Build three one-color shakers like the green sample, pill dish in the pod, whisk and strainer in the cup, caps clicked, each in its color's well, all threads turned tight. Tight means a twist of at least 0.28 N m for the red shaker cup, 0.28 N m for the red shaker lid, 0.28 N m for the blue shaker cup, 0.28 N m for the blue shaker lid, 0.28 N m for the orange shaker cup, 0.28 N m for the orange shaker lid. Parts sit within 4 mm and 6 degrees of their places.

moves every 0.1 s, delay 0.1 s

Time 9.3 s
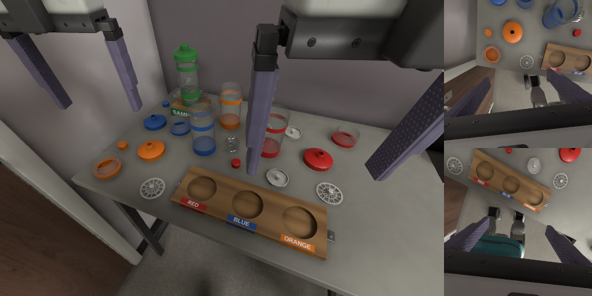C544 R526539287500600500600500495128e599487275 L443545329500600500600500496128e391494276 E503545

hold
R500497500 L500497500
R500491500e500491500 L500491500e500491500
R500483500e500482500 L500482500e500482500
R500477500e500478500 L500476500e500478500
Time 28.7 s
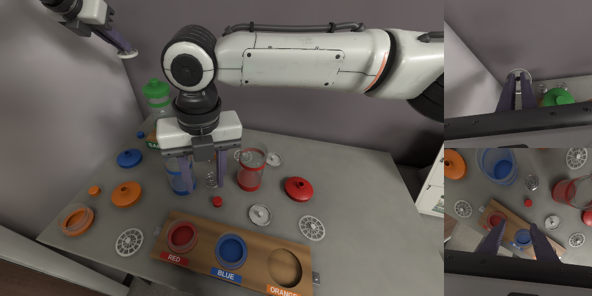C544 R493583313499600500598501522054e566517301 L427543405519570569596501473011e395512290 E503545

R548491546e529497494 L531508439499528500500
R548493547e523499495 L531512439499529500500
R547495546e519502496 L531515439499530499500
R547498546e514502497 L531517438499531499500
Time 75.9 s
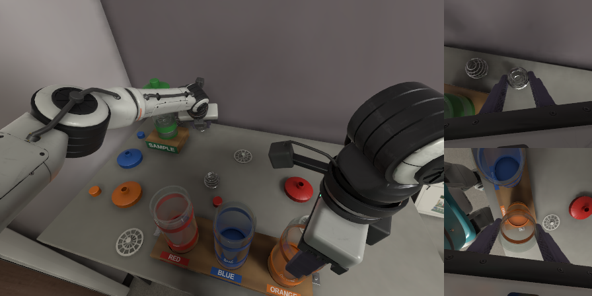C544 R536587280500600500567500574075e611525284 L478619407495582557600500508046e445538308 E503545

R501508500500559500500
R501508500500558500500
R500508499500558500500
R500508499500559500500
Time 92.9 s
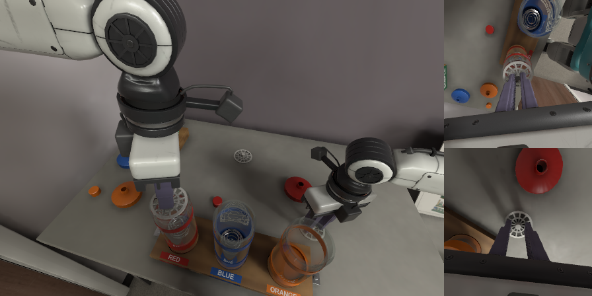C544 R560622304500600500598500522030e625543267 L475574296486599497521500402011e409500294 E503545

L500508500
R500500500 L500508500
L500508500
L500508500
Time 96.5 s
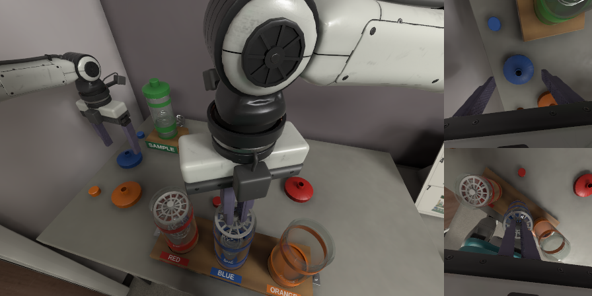C545 R505573288500600500598500521011e579515298 L416611364500600499595500470104e395528294 E503545

hold
hold
hold
L501506501
R500501499 L501513501
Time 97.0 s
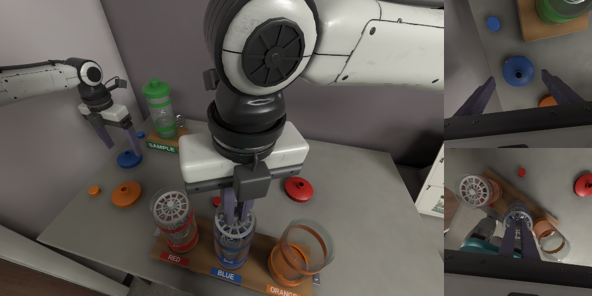C544 R505573288500600500598500521011e579515298 L416612364500600500595500470104e395528294 E503545

R500502500 L501521500
R500503500 L501525500
R500505500 L501521500
R500507500e501500500 L500513500500500500466
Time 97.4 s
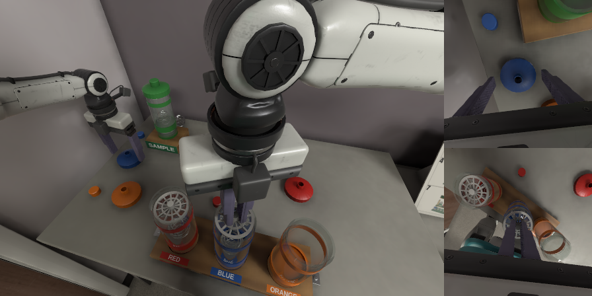C544 R505574288500600500598500521011e579516298 L417621364500600500595500470104e397534295 E503545

R500508500 L500506500
R500508500
R500508500 L500501500
R500507500
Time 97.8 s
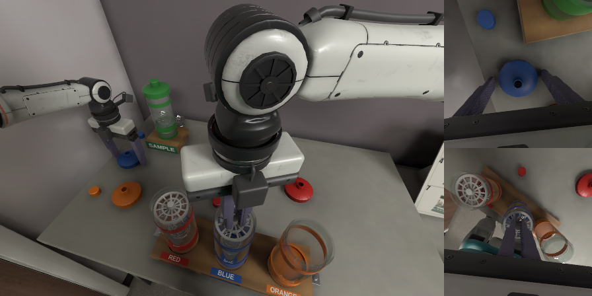C544 R505577288500600500598500522011e579517299 L417624364500600500595500470098e397535295 E503545

hold
R500501500 L500500500
R500501500
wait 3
R500501500500500500513
R500500500 L500498500
L501491499500499500500
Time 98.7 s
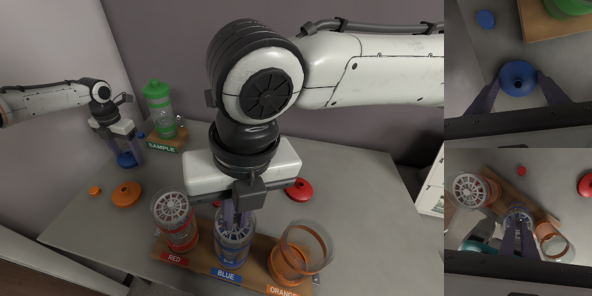C544 R505579288500600500598500521011e579518299 L417624364500600500595500470082e397535295 E503545

R500499500 L503480498500497500500
R500497500 L511466491500492500500e492479494
R500494500 L520455482500487500500e489471491
R500488499 L529454474500484500500e488473488
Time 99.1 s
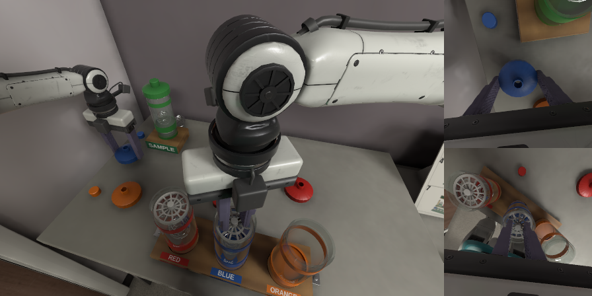C545 R505577288500600500598500521024e579517298 L421610360500600501598500481082e393526292 E503545

R501481500 L535457469499482500500e492474489
R503475503 L539461466499480500500
R508474507 L541464464499479499500
R521488517 L543467462499478499500
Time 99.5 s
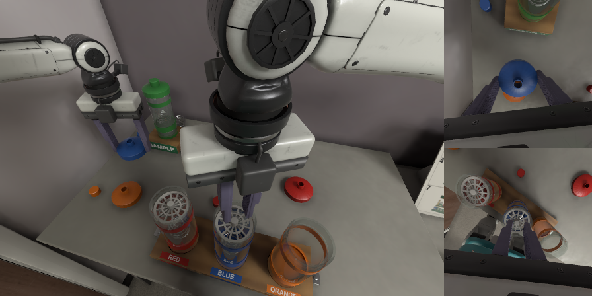C544 R506568289500600500598500521024e580513298 L435594348499600501600501506082e391518288 E503545

R535506528 L544469462498477499500
R542520535 L545471462498477500500e511478501
R544527537500499500500 L545472461499477500500e515476502
R543531536500495500500 L545473460499477499500e518476503
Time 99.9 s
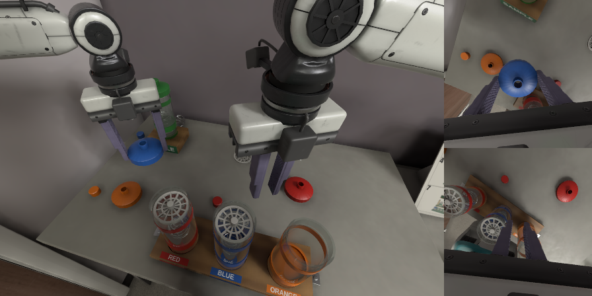C545 R521572301500600500598500522024e593518294 L454581332499600501592500540081e393509287 E503545

R542532535501488500540 L546473460499477499500e521476504
R539531532501472499540 L547474461499477499500e526474504
R536529529501457499540 L547477460499477499500e530473502
R532527527501451500540 L547479459499478499500
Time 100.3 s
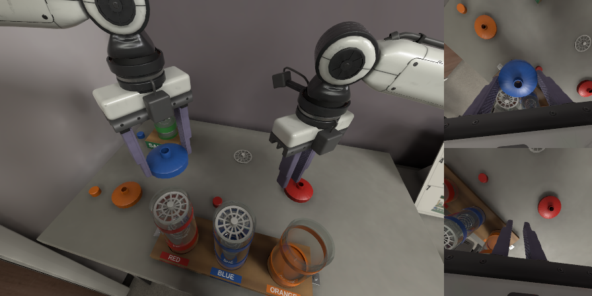C545 R539586316500600499587501550026e606528287 L474570315499600501573500569081e402498289 E503545

R529526525501450500540e512511490 L548481458499479499500
R527527524501449500540e509508492 L549485458499481499500
R526529523502450500527 L548493459499482499500
R524532521502454500500 L540509466500485499500
